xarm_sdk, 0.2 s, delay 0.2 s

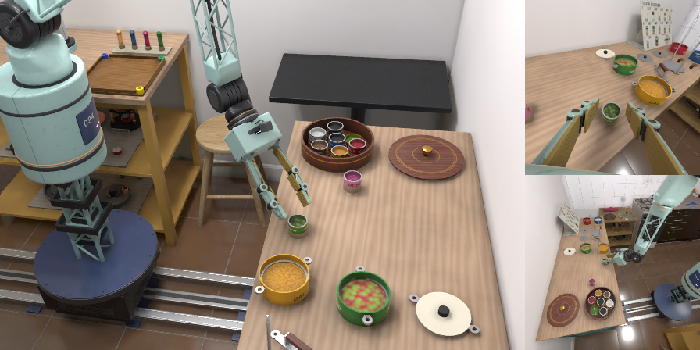R 852 -321 86, 58 -50 -65, -66 -75 0, 68. Camera 1015 -1374 1050, -17 76 -63, 98 19 -4
arm.set_servo_cartesian([852.2, -321.1, 86.2, -179.8, -49.8, -41.3])
arm.set_gripper_position(329)

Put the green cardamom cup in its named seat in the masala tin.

arm.set_servo_cartesian([861.4, -328.8, 63.3, -179.7, -50.0, -41.3])
arm.set_gripper_position(228)
